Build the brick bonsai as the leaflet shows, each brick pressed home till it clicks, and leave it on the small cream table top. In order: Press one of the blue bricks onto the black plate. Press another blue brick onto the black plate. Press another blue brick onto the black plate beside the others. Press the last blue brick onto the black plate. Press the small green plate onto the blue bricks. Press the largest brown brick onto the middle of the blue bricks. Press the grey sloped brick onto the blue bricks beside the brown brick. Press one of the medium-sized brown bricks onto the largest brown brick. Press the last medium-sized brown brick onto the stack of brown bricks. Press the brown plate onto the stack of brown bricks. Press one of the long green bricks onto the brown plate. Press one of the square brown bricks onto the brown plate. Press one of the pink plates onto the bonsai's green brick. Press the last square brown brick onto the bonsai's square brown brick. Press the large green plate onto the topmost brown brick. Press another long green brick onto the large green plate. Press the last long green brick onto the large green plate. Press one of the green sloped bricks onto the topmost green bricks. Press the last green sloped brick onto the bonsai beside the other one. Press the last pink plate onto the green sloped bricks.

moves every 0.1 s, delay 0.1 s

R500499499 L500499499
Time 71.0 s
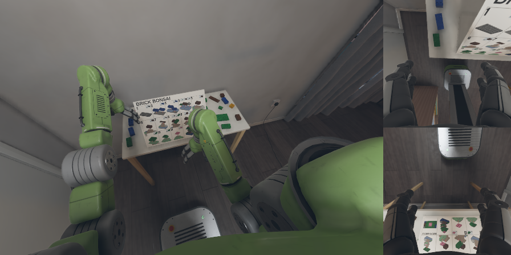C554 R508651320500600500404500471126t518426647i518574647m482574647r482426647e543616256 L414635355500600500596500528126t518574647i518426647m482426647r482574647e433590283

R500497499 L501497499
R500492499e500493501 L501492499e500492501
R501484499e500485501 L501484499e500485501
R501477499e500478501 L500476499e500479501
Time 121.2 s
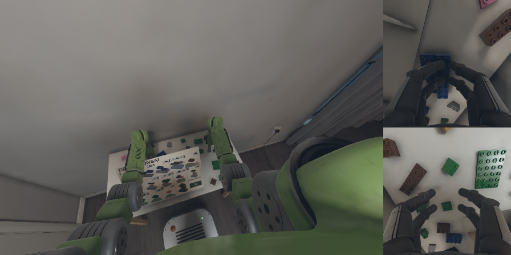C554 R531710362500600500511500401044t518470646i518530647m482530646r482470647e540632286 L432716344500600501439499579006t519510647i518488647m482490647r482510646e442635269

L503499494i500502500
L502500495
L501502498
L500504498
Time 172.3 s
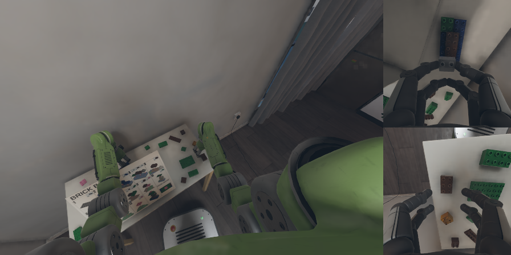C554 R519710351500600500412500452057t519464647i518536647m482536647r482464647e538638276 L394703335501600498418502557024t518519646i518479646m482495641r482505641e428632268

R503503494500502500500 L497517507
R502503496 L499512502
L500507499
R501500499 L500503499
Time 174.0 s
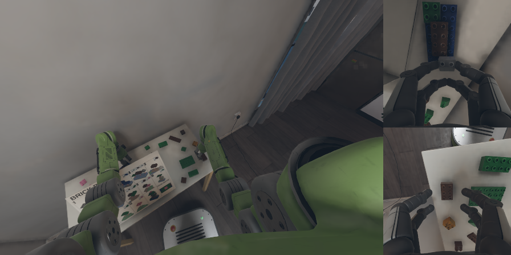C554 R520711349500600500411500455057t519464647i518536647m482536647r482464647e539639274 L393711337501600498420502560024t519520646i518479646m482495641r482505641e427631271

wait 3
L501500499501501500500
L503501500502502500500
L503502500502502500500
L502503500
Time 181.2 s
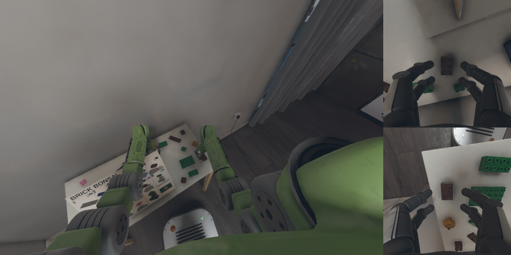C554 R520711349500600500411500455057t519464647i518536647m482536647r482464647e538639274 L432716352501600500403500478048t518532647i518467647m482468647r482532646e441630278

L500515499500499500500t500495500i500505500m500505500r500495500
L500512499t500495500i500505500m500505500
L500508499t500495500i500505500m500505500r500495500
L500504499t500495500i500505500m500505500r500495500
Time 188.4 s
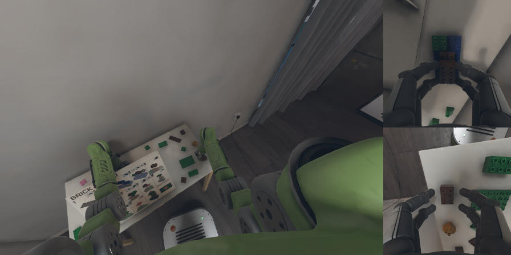C554 R520718349500600500411500454044t519471647i518531647m482531647r482469647e538640275 L387712325498600501423498564029t518522646i518477646m482478646r482523646e428637260

R500513499t500506500i500494500m500494500r500505500 L501500498t500502500i500498500m500498500r500501500
R500508499t500506500i500494500m500494500r500505500 L501496498t500509500i500491500m500490500r500509500
R501505498t500506500i500494500m500494500r500505500 L501492498t500515500i500486500m500486500r500515500
Rt500506500i500494500m500494500r500505500 L500488499500500500500t500512501i500489501m500488501r500512501
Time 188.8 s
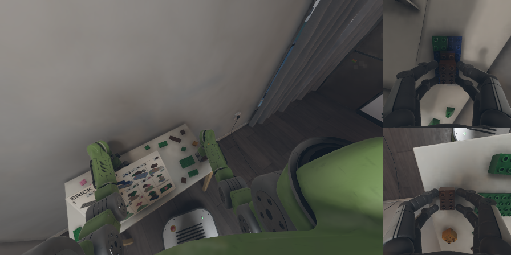C554 R521722348500600500411500454030t519478647i518524647m482524647r482475647e538641275 L388711325498600501423498564044t518531646i518470646m482470646r482530646e429637259

Rt500501500i500499500m500494500r500505500 L500485499500499499500t500506501
Rm500499499r500505500 L500479500499494499500t500501500r500501500
Rt500508497i500489496m500490496r500509497 L500475500499487499500
Rt500521492i500472489m500474489r500525490 L501476500499477499500
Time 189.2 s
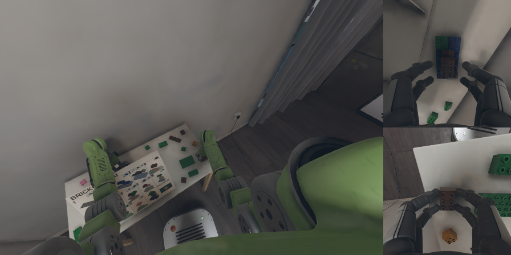C554 R521722348500600500411500455029t519479647i518523647m482522647r482478647e538641275 L387703325499600500417499556056t518537646i518464647m482464647r482536647e429635259

Rt500530486i500459479m500460479r500538480 L501480499499469499500
Rt500532484i500457476m500457476r500541477 L500484500500468500500
Rm500458476r500540477 L500488499500473500500
Rm500459476 L501490499500480500500
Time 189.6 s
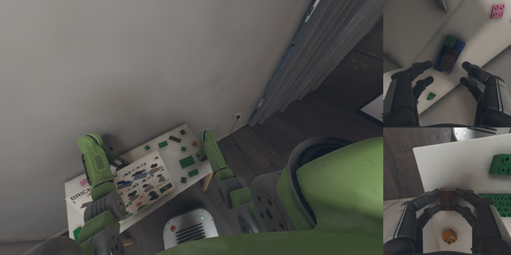C554 R521722348500600500411500454025t519481647i518521646m482520646r482479646e538641275 L387696325500600500401500516056t518537646i518464647m482464647r482536646e428635259

L500491499500487500500
hold
hold
hold
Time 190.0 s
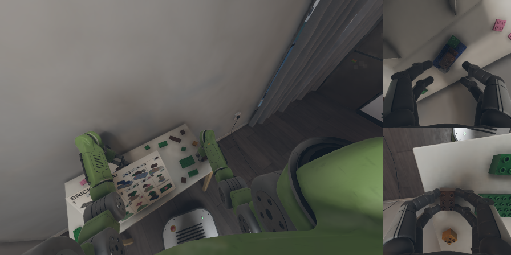C554 R521722348500600500411500455025t519481647i518521646m482520646r482479646e538641275 L387694325500600500400500505056t518537646i518464647m482464647r482536646e428635259

L501499499500500500500
R500500500
hold
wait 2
R499493500500499500500
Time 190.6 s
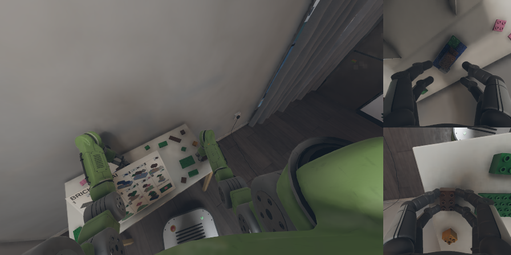C554 R521722349500600500411500454025t519481647i518522646m482520646r482479646e538641276 L387694325500600500400500505056t518537646i518464647m482464647r482536646e428635259

R497486500500496500500
R494482501500487500500
R491482500500477500500
R486484501500469500500
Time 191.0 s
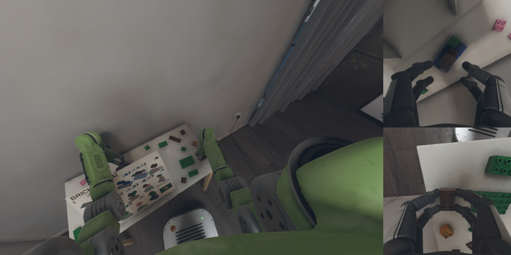C554 R519717349500600500418500443025t519481647i518522646m482520646r482479646e538639275 L387694325500600500400500505056t518537646i518464647m482464647r482536646e428635259

R484488501500465500500
R482491502500464500500
R481493503500463501500
R479495502500463501500
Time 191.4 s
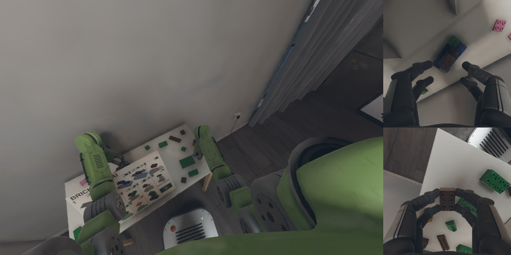C554 R511712350500600500456501410025t519481647i518522646m482520646r482479646e535638278 L387694325500600500400500505056t518537646i518464647m482464647r482536646e428635259

R478496502500464500500
R477497502500468500500
R477498503500473500500
R478499502500482501500
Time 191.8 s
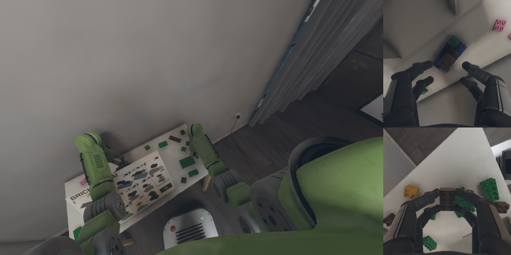C554 R502711351500600500505500400025t519481647i518522646m482520646r482479646e532636282 L388694325500600500400500505056t518537646i518464647m482464647r482536646e429635259

R480498502500490501500
R488498500
R496499499500499500500
hold
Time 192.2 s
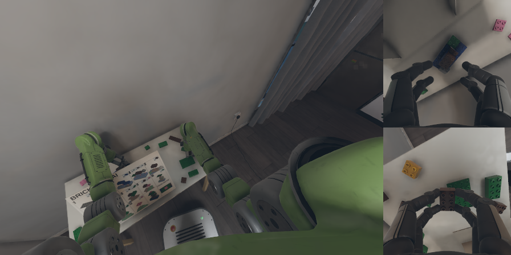C554 R495711352500600500518500402025t519481647i518522646m482520646r482479646e529635284 L388694325500600500400500505056t518537646i518464647m482464647r482536646e429635259

hold
hold
hold
B501500504
B504502515
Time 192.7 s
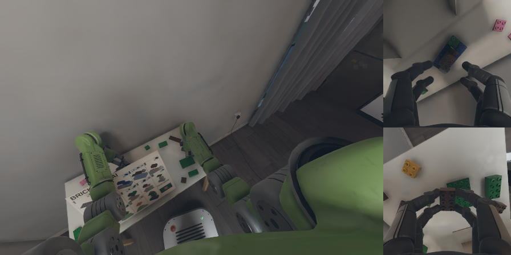C554 R495711352500600500518500402025t519481647i518522646m482520646r482479646e529635284 L388694325500600500400500505056t518537646i518464647m482464647r482536646e428635259

B509504531
B514506546
B518507559
B520508567
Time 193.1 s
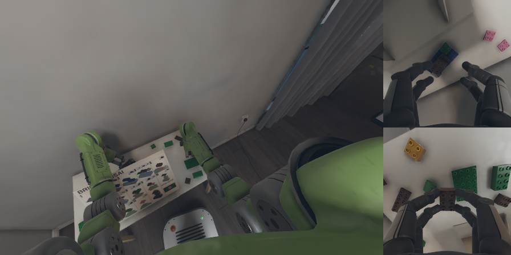C554 R494710353500600500518500402025t519481647i518522646m482520646r482479646e526635287 L387693325500600500400500505056t518537646i518464647m482464647r482536646e426635260

B521509570
B521509569
B519508566
B516507557
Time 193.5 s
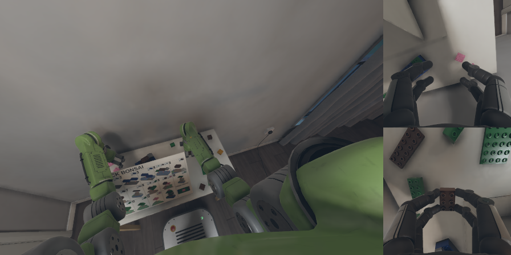C554 R495711352500600500518500402025t519481647i518522646m482520646r482479646e527635284 L388694324500600500400500505056t518537646i518464647m482464647r482536646e427635257

B513506545
B509504529
B504501513
hold
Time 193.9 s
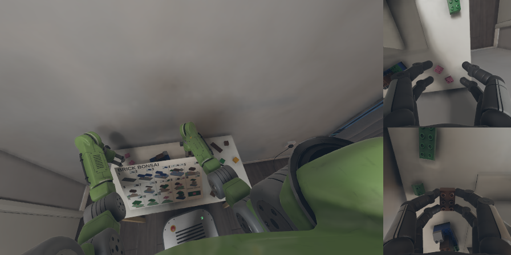C554 R495711352500600500518500402025t519481647i518522646m482520646r482479646e530635283 L388694324500600500400500505057t518537646i518464647m482464647r482536646e430635259

hold
hold
hold
hold
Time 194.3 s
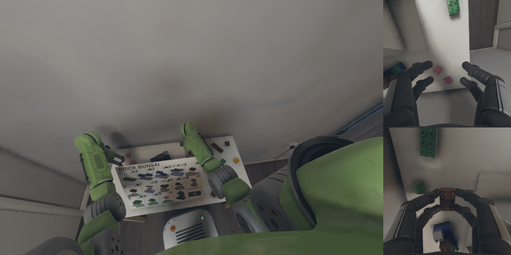C554 R494710352500600500518500402025t519481647i518522646m482520646r482479646e528635284 L387693325500600500400500505057t518537646i518464647m482464647r482536646e428635259

R491497499 L496501493
R482492497 L492502483500499500500
R468486494501497500500 L488505469500496500500
R455481491501494500500 L487508456500493500500
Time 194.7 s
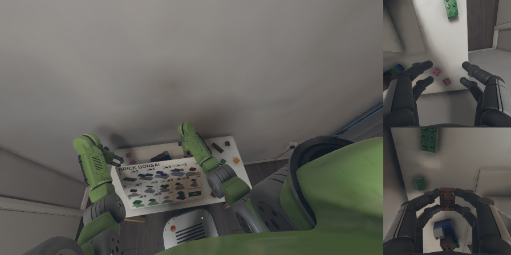C554 R490709351500600500519500402025t519481647i518522646m482520646r482479646e526634284 L385694320500600500400500504057t518537646i518464647m482464647r482536646e429636254

R445478490501491500500 L490512445500490500500
R441479490500488500500 L495514441500488500500
R442484491500486500500 L500518446500487500500
R447489492500485500500 L504521456499489501500
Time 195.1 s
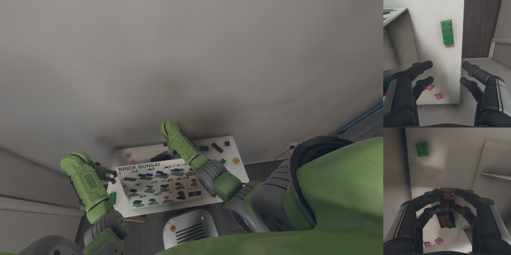C554 R466700348501600501533501406025t519481647i518522646m482520646r482479646e513628290 L382700298501600501401501488057t518537646i518464647m482464647r482536646e436641240

R460498494500487501500 L505521468499492501500
R472505496500491501500 L504518479499495500500
R485509497500495501500 L503514488500497500500
R494509498 L503510492
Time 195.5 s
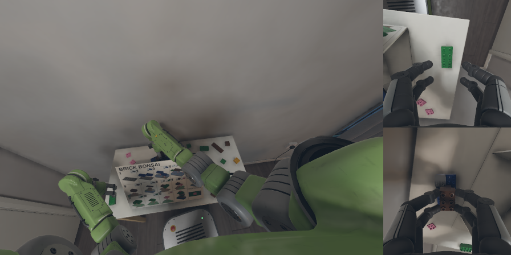C554 R450700346501600501548500413025t519481647i518521646m482520646r482479646e504623293 L383709285500600500403500477057t518537646i518464647m482464647r482536646e441643234

R499508499500499501500 L502506495
R501505499 L501504497
hold
hold
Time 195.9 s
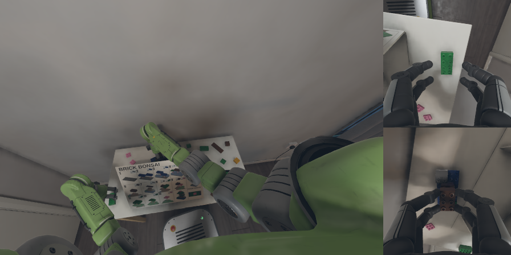C554 R448704345500600501550501413025t519481647i518522646m482520646r482479646e503623293 L383712284500600500403501477057t518537646i518464647m482464647r482536646e442644234

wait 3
R502499499 L502498500
hold
L502499500
hold
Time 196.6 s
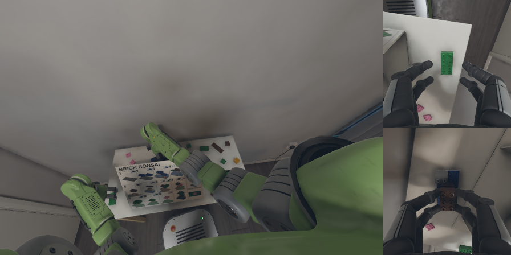C554 R449703345500600501550501413025t519481647i518522646m482520646r482479646e504624293 L383711284500600500403500477057t518537646i518464647m482464647r482536646e442644234

hold
hold
Rt500531483m500459477
hold
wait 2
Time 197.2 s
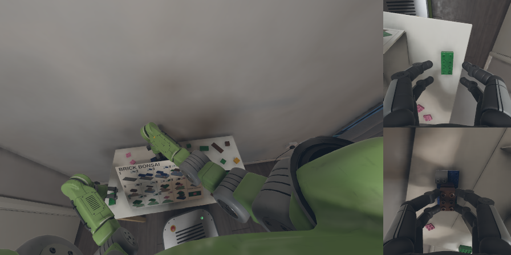C554 R449704345500600501550501413025t519481646i518522646m482520646r482479646e504624293 L383711284500600500403500477057t518537646i518464647m482464647r482536646e442644234

hold
R501500499
R501501499500501500500
R501502499
R501503500
R501504500
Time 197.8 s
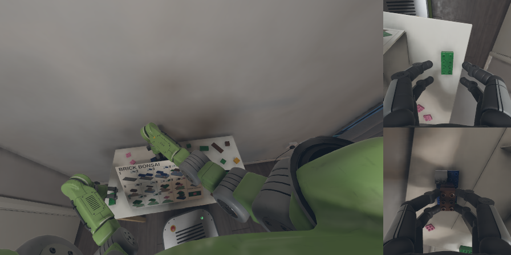C554 R449705345501600501549500413025t519481646i518522646m482520646r482479646e503624293 L383711284500600500403500477057t518537646i518464647m482464647r482536646e442644234

R501504499
R502505498
R503506497
R503508497
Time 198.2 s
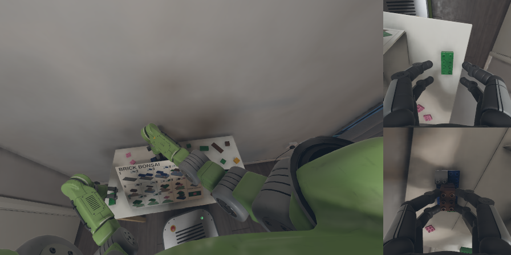C554 R448706346500600501549501413025t519481646i518522646m482520646r482480646e503624294 L383711284500600500403500477057t518537646i518464647m482464647r482536646e442644234

R504510496
R504512496
R505513495
R506514495
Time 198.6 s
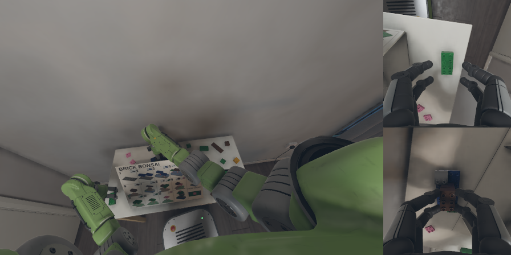C554 R448707346500600502549502413024t519481646i518522646m482520646r482480645e503624294 L383712285500600500403500477057t518537646i518464647m482464647r482536646e441644234

R506516494
R507518494
R507520493
R500500501500500500500
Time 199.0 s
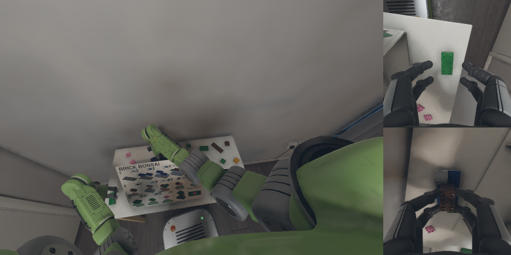C554 R448707347499600502549502413024t519481646i518521646m482520646r482479645e502624295 L383711285500600500403500477057t518537646i518464647m482464647r482536646e441644235

hold
hold
hold
hold
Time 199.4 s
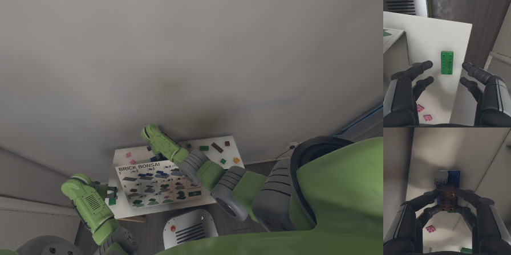C554 R448706346500600502549502413025t519481646i518521646m482520646r482479646e503624294 L383711284500600500403500477057t518537646i518464647m482464647r482536646e442644234

hold
hold
hold
hold
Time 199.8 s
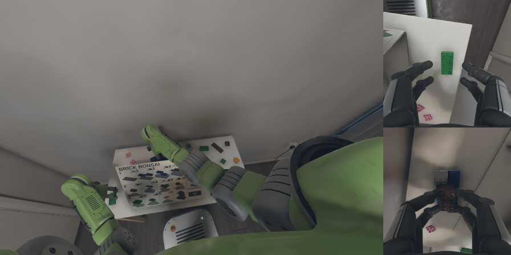C554 R448706346499600502549502413025t519481646i518521646m482520646r482479646e503624294 L383711284500600500403500477057t518537646i518464647m482464647r482536646e442644234

Rt500516494i500477491m500477491r500522492
R502502498t500500499i500499500m500499500r500501500
Rt500499500i500501500m500501500r500499500
Rt500499500i500501500m500501500r500499500
R502501499t500499500i500502500m500502500r500499500
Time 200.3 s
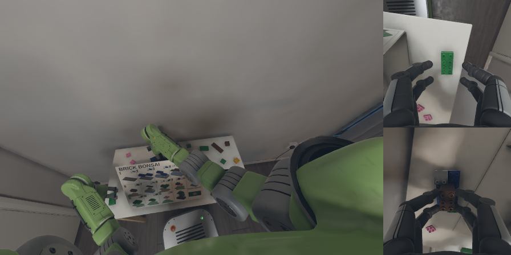C554 R448707346499600502549502413029t519478646i518523646m482521646r482477646e503624294 L383711284500600500403500477057t518537646i518464647m482464647r482536646e442644234

R502499499t500498500i500502500m500502500r500499500
R502496499t500492500i500507500m500508500r500493500
R502492499r500493500
R502488499i500504500r500495500
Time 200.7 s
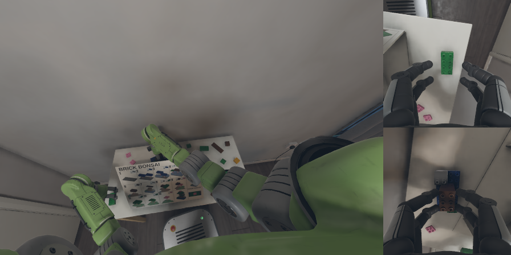C554 R448706346499600502549502413038t519473646i518527646m482526646r482473646e504624293 L383711284500600500403500477057t518537646i518464647m482464647r482536646e442644234

R503485499
R507480500500503500500
R515478502500506500500
R531480506499513500500
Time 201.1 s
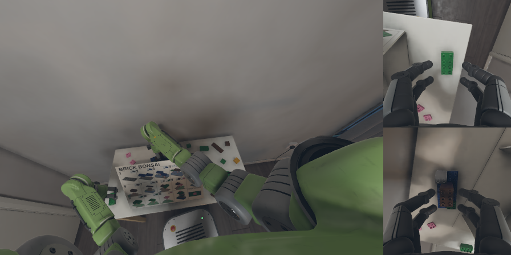C554 R450699346499600502546502411044t519470646i518530646m482530646r482470646e507625291 L383711284500600500403500477057t518537646i518464647m482464647r482536646e442644234

R546485510499519500500
R555492512499522501500
R559497513499522500500
R561500513499522500500
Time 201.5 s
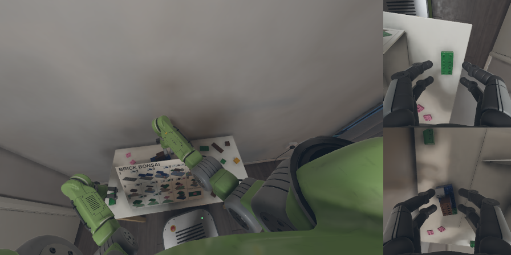C554 R469694350498600502521502402044t519470646i518530646m482530646r482470646e520629288 L383711284500600500403500477057t518537646i518464647m482464647r482536646e442644234

R560502513500522500500
R560504513500521500500
R560505513499521499500
R560506513499521499500
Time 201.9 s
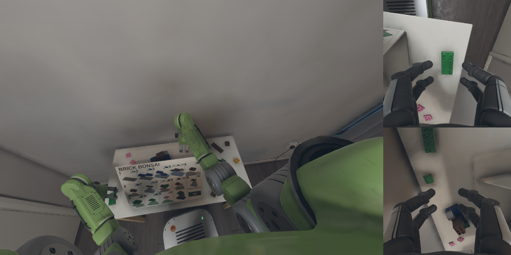C554 R495695356498600501489501401044t519470646i518530646m482530646r482470646e530632286 L383711284500600500403500477057t518537646i518464647m482464647r482536646e442644234

R560508513500521500500
R559509513500521500500
R558511513500521499500
R557514512500521499500
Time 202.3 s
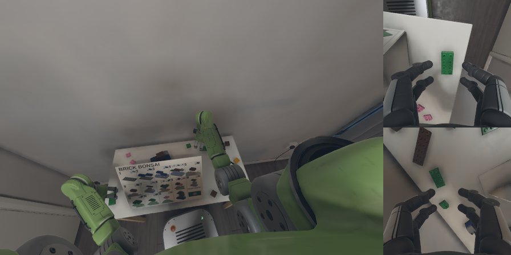C554 R520698362498600501459500409044t519470646i518530646m482530646r482470646e538634286 L383711284500600500403500477057t518537646i518464647m482464647r482536646e441644234

R555516512500521499500
R547519510500519499500
R537521508500516500500
R525520505500512500500
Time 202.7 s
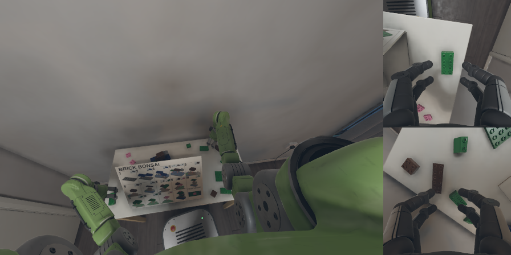C554 R541706367498600501434499425044t519470646i518530646m482530646r482470646e543635290 L383711284500600500403500477057t518537646i518464647m482464647r482536646e441644234

R515518503500507499500
R507514501501503499500 L500500499
R503510500
R501506499
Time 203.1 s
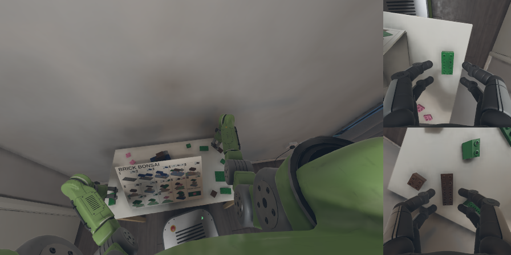C554 R547713368498600501427499431044t519470646i518530646m482530646r482470646e545635292 L383711284500600500403500477057t518537646i518464647m482464647r482536646e441644234

R500504499
hold
hold
hold
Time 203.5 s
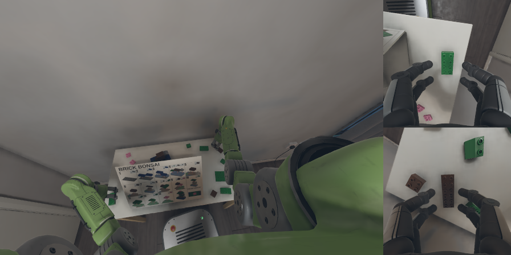C554 R547715368499600501427500431044t519470646i518530646m482530646r482470646e545636292 L383711284500600500403500477057t518537646i518464647m482464647r482536646e441644234

hold
hold
R499500499
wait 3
R499503499t500504500i500496500m500496500r500505500
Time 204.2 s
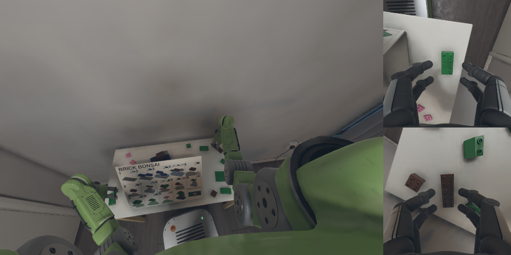C554 R547715368499600501427500431044t519470646i518530646m482530646r482470646e545636292 L383711284500600500403500477057t518537646i518464647m482464647r482536646e441644234

R498508498500499500500
R499512498499499499500t500504500i500496500m500496500
R499512499t500504500i500496500m500496500r500505500
R499511499t500504500i500496500m500496500r500504500
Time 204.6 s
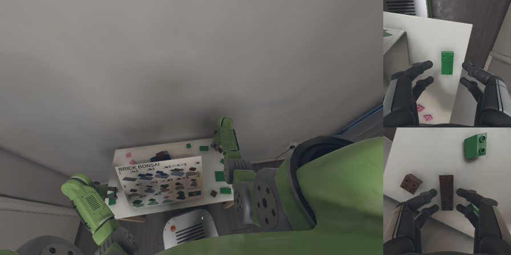C554 R546720368500600500428500431035t519474646i518525646m482526646r482475646e544636294 L383711284500600500403500477057t518537646i518464647m482464647r482536646e441644234

R499508499500500500500t500504500i500496500m500496500r500504500
R500505499t500504500i500496500m500496500r500504500
R500503499t500504500i500496500m500496500r500504500
Rt500504500i500496500m500496500r500504500
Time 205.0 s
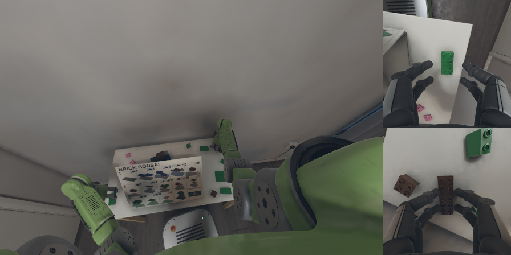C554 R546723368500600500428499431025t519480646i518521646m482521646r482480646e544636295 L383711284500600500403500477057t518537646i518464647m482464647r482536646e441644234

Rt500504500i500496500m500496500r500504500
Rt500504500i500496500m500496500r500504500
Rt500504500i500496500m500496500r500504500
Rt500504500i500496500m500496500r500504500
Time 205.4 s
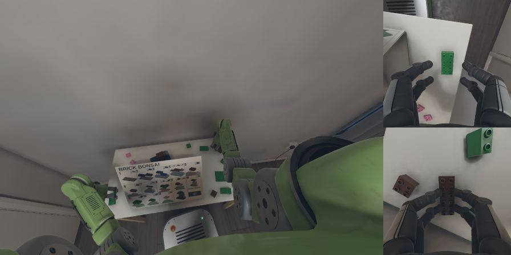C554 R546723368500600500428500431016t519485646i518516646m482517646r482484647e544636295 L383711284500600500403500477057t518537646i518464647m482464647r482536646e441644234

Rt500504500i500501500m500496500r500499500
Rt500502500m500501500r500499500
Rt500505498i500491497m500492497r500509497
hold
Rm500492497r500510497
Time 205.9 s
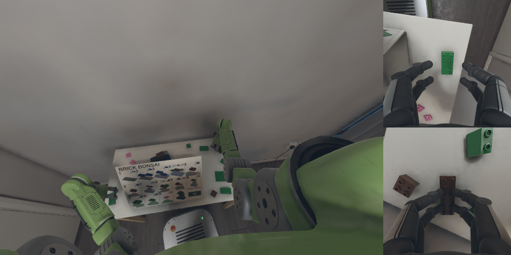C554 R546723368500600500428500431011t519488646i518515646m482514646r482486646e544636295 L383711284500600500403500477057t518537646i518464647m482464647r482536646e441644234

R500499499t500504499i500491497m500492497r500509497
R499492499t500505498i500490496m500490496r500511496
R497482498500499500500t500506498i500489496m500489496r500512496
R487470496500494500500t500507497i500489496m500488496r500513495
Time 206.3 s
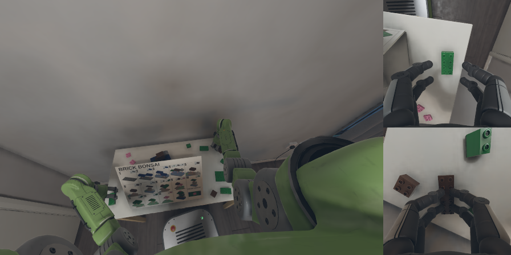C554 R546720368500600500428500431008t519488646i518512646m482514646r482486646e544636293 L383711284500600500403500477057t518537646i518464647m482464647r482536646e441644234

R475464493500488500500i500488495m500486495r500515494
R461465490500483500500t500509496i500487494m500485494r500516493
R450470488499479500500t500509496i500485493m500484493r500518492
R444476487499478500500t500510495i500484492m500483492r500519491
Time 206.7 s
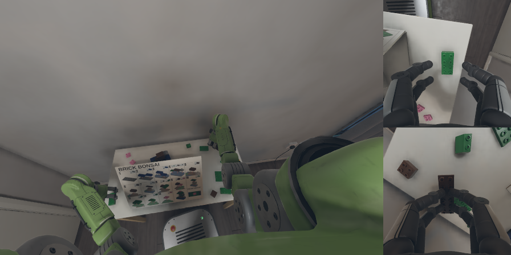C554 R533706365500600500443500418007t518489646i518512646m482514646r482486647e539635288 L383711284500600500403500477057t518537646i518464647m482464647r482536646e441644234

R442480486499478501500i500483492m500482492r500520491
R441485485499478501500t500511494i500482491m500480491r500521490
R441486486500478501500t500512494i500480490m500479490r500523489e481492501
R440488486500479501500e480490503 Le499498500
